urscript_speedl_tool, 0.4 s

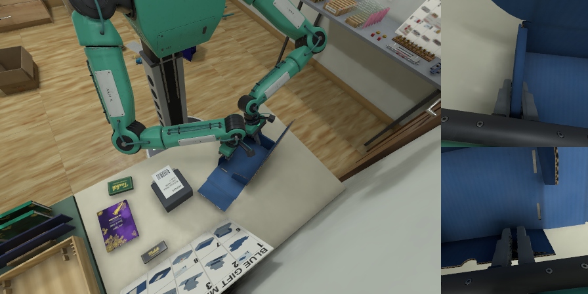R 104 759 411, 2 100 -1, -58 1 -82, 9. L 259 790 517, 42 86 -29, -63 6 -77, 11. Base. Camera 1613, 8 86 51, 100 -9 0

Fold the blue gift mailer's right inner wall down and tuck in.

speedl(in_tool([0.048, 0.123, -0.126, 0.00, 0.17, 0.02]), a=5) # right
rq_move(233) # right
speedl(in_tool([0.000, 0.000, 0.000, 0.00, 0.00, 0.00]), a=5) # left
rq_move(236) # left
set_base([0.000, 0.000, 0.000])
